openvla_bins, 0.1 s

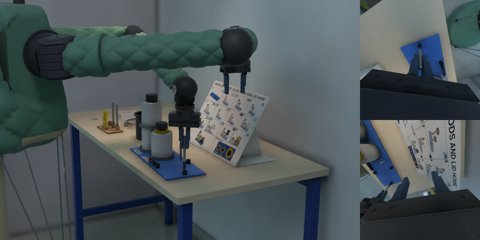R 215 -116 2182, 0 97 24, 94 -8 34, 58. L 17 91 2009, 0 97 24, -99 -4 16, 9. Base. Camera 697, 0 -97 -24

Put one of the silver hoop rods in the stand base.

128 128 128 128 128 128 135 128 130 128 128 128 128 0 128 128 128
